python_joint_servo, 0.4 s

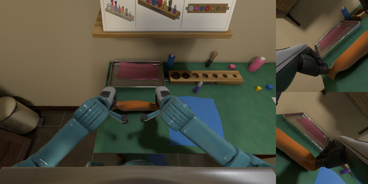R joints 17 19 -49 128 -14 -92 51, 399 -89 861, 13 0 -99, 99 -2 13, 0, tips 15 40 126, 21 50 126, 4 48 124. L joints 12 20 -43 130 -13 -89 45, 397 108 861, 13 0 -99, -99 0 -13, 0, tips 15 -40 125, 21 -51 126, 5 -49 126. Torso joints 319. Base. Head 0 57. Camera 134 0 1361, 54 0 -84, 0 -100 0
right.servo_j([0.297, 0.340, -0.859, 2.234, -0.252, -1.611, 0.888])
right.gripper.move(0.000)
right.move_thumb(0.015, 0.040, 0.126)
right.move_index(0.021, 0.050, 0.126)
right.move_middle(0.004, 0.048, 0.124)
left.servo_j([0.213, 0.353, -0.756, 2.274, -0.234, -1.556, 0.791])
left.gripper.move(0.000)
left.move_thumb(0.015, -0.040, 0.125)
left.move_index(0.021, -0.051, 0.126)
left.move_middle(0.005, -0.049, 0.126)
torso.move(0.319)
base.move(0.000, 0.000, 0.000)
head.move(0.000, 1.000)

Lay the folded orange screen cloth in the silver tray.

right.servo_j([0.333, 0.349, -0.873, 2.277, -0.296, -1.615, 0.891])
right.move_thumb(0.020, 0.079, 0.105)
right.move_index(0.019, 0.026, 0.113)
right.move_middle(0.005, 0.039, 0.119)
left.servo_j([0.245, 0.346, -0.756, 2.313, -0.273, -1.562, 0.777])
left.move_thumb(0.020, -0.080, 0.105)
left.move_index(0.019, -0.027, 0.113)
left.move_middle(0.005, -0.036, 0.118)
head.move(0.002, 1.000)
